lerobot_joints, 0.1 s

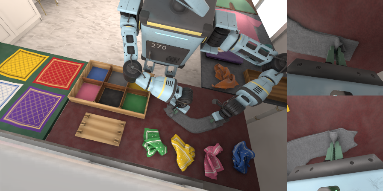R joints 93 -12 -97 74 73 -82 115, 391 149 19, 0 1 -100, -46 -89 -1, 4. L joints 107 75 -113 114 -104 66 -109, 389 406 20, 0 2 -100, -48 88 2, 8. Torso joints 446. Base. Camera 785 -43 793, -51 -4 -86, -22 97 9
{"right_j1.pos": 93.3, "right_j2.pos": -11.9, "right_j3.pos": -96.8, "right_j4.pos": 74.0, "right_j5.pos": 73.2, "right_j6.pos": -82.1, "right_j7.pos": 115.2, "right_grip.pos": 3, "left_j1.pos": 107.1, "left_j2.pos": 74.8, "left_j3.pos": -112.8, "left_j4.pos": 113.5, "left_j5.pos": -103.6, "left_j6.pos": 66.3, "left_j7.pos": -109.1, "left_grip.pos": 7, "t1.pos": 446.0, "forward.pos": 0.0, "left.pos": 0.0, "turn_left.pos": 0.0}

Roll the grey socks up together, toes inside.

{"right_j1.pos": 93.3, "right_j2.pos": -11.3, "right_j3.pos": -96.7, "right_j4.pos": 74.8, "right_j5.pos": 73.3, "right_j6.pos": -82.3, "right_j7.pos": 115.4, "right_grip.pos": 13, "left_j1.pos": 107.1, "left_j2.pos": 75.4, "left_j3.pos": -112.7, "left_j4.pos": 113.7, "left_j5.pos": -103.6, "left_j6.pos": 66.3, "left_j7.pos": -109.5, "left_grip.pos": 16, "t1.pos": 445.9, "forward.pos": 0.0, "left.pos": 0.0, "turn_left.pos": 0.0}
